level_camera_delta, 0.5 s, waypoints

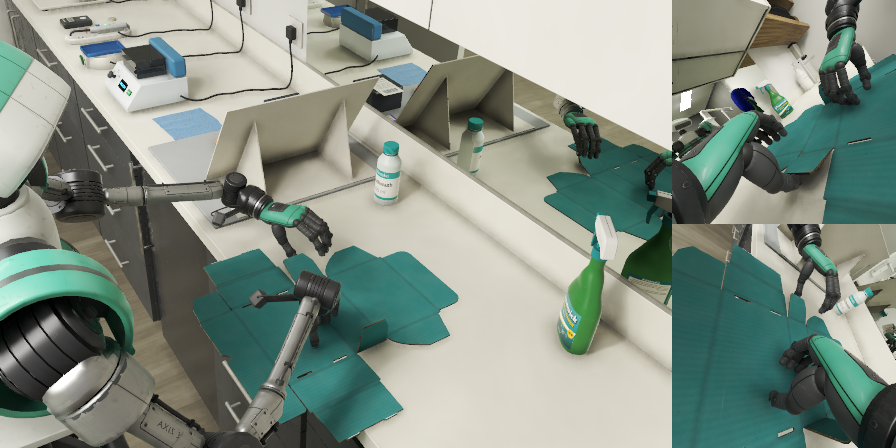R 5 938 967, 10 99 1, -6 0 100, 43, tips 15 17 124, 21 75 125, 4 76 125, -12 77 122, -28 79 109. L -13 914 1177, 55 78 -30, -69 63 36, 62, tips 15 -8 124, 21 -85 125, 4 -85 125, -12 -86 122, -28 -88 109. Base. Camera 956, 3 58 82, 100 -5 0

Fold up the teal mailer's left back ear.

R500514499500500500501t500500500i501502501m500501500r500500500l500500500 L500500500500500500499t500499500i500499500m500500500r500500500l500500500 B500500500
